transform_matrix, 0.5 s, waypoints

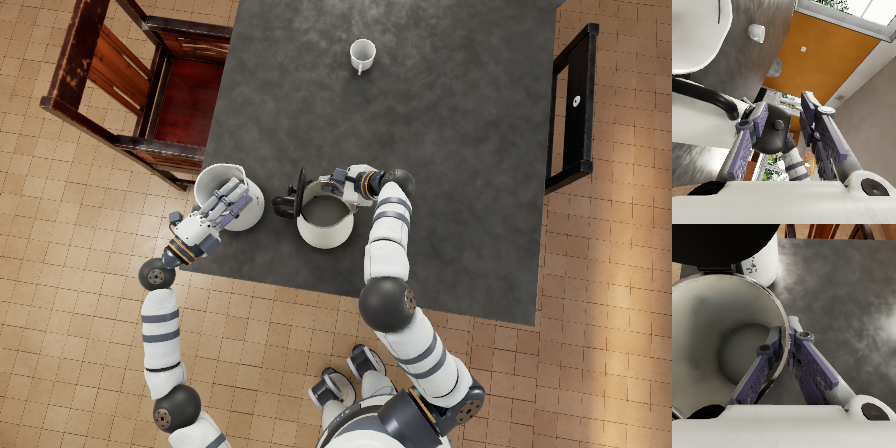R 541 -288 923, 55 37 -75, 63 -77 8, 6. L 605 -102 1041, 21 -97 -12, 30 -5 95, 42. Camera 310 -145 1878, 14 -10 -98, -59 -81 0
right matrix: 0.546 0.632 0.550 0.541 0.517 -0.771 0.372 -0.288 0.659 0.081 -0.748 0.923; gripper: 0.006
left matrix: 0.931 0.298 0.210 0.605 0.236 -0.053 -0.970 -0.102 -0.278 0.953 -0.120 1.041; gripper: 0.042

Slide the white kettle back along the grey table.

right matrix: 0.539 0.636 0.552 0.538 0.531 -0.766 0.364 -0.281 0.654 0.097 -0.750 0.920; gripper: 0.046
left matrix: 0.931 0.298 0.211 0.605 0.237 -0.053 -0.970 -0.102 -0.278 0.953 -0.120 1.041
